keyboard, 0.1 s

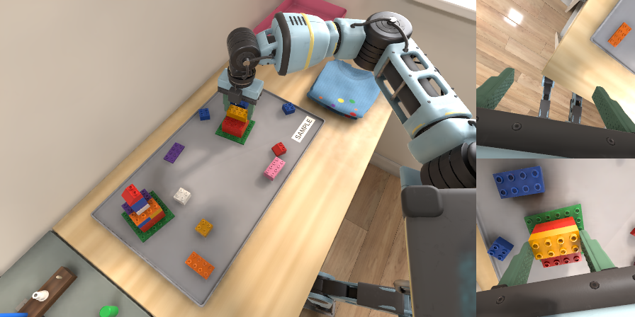R 25 580 504, -1 100 1, 92 1 -40, 62. L -24 406 -104, 0 100 0, 24 0 97, 110. Base. Camera 1431, 4 86 51, 100 -4 0

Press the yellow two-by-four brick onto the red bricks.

R> x10
